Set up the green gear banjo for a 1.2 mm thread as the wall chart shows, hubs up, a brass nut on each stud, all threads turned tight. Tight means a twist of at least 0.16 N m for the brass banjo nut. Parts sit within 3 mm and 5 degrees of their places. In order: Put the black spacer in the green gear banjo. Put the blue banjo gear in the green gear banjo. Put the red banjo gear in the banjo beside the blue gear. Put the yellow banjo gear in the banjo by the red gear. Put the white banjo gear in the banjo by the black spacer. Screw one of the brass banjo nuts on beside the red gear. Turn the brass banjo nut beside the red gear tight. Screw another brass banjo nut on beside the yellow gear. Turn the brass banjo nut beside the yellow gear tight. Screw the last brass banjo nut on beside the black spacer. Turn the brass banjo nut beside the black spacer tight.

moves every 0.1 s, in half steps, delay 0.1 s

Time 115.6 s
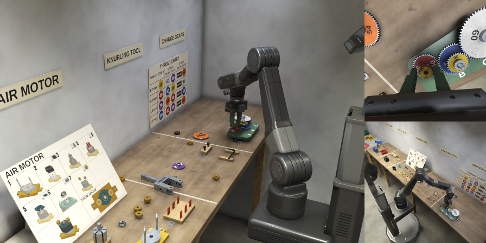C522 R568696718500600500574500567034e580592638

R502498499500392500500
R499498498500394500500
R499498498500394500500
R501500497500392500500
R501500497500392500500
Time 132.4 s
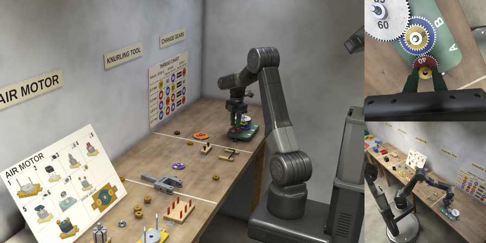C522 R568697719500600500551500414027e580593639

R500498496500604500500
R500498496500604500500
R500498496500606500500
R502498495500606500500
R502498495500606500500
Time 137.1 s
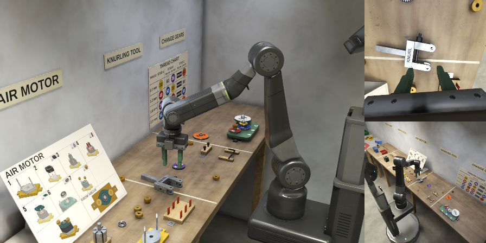C522 R490685587501600500597500476048e569577577

R445498407498446501500
R446502409498446501500
R446506409500446500500
R447510408500446500500
R449518411498450501500
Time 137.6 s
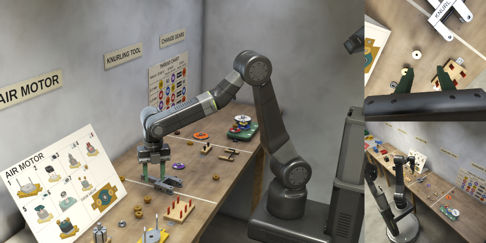C522 R475685561501600501596499528048e557582567

R455534422498460501500
R462548434498468501500
R475550459498478501500
R489542481498488501500
R500522496
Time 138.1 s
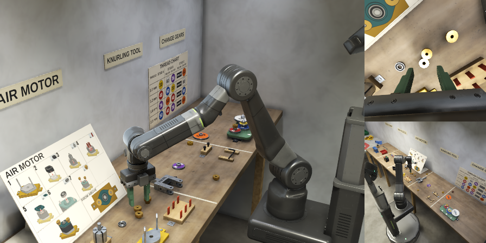C522 R464697543501600500582499557048e544591557

R503506501
hold
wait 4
R504498503
hold
hold
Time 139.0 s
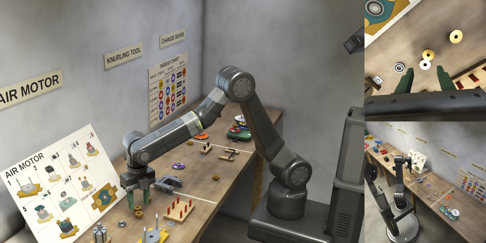C522 R464699543500600500582500558048e542592556

R501498502
hold
R501506502
R501518502
R501528502
R502534499
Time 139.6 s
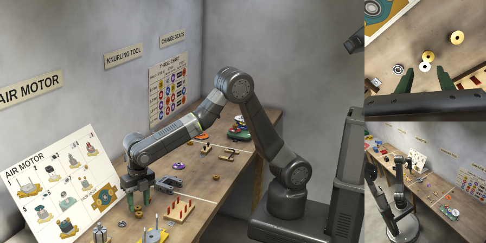C522 R464702543501600500582500558048e541593556

R502532499
R503526501
R504516503
R503506501
hold
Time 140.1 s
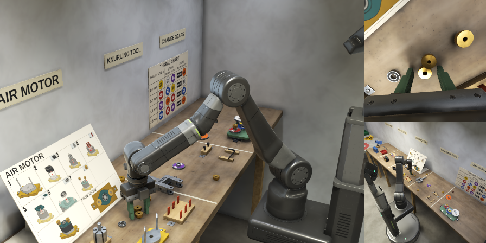C522 R464709543501600500582500558048e538596555

R500498500501500502460
R501498502501500502460
R503498501500500500460
hold
hold
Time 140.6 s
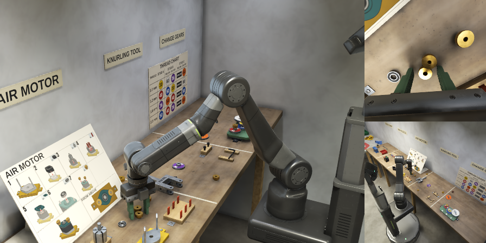C522 R464709543500600500582500558040e538596554

R503498501500500500471
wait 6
R504496498
R503496494
R504496491
R505496493
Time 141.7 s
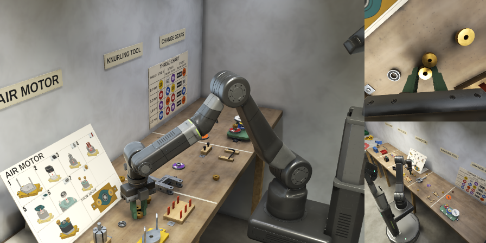C522 R464709542500600500582500558027e538596554

R506494494
R504490495
R502470499
R503446505
R512422518
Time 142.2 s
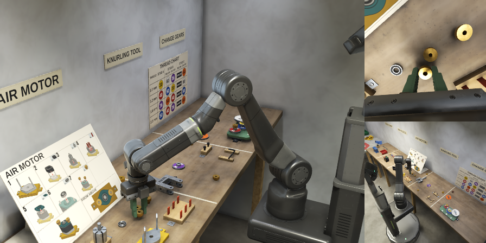C522 R464704541500600500582500558027e540595554

R523412533
R537424555
R547444573
R553464585500496500500
R556480590500492500500
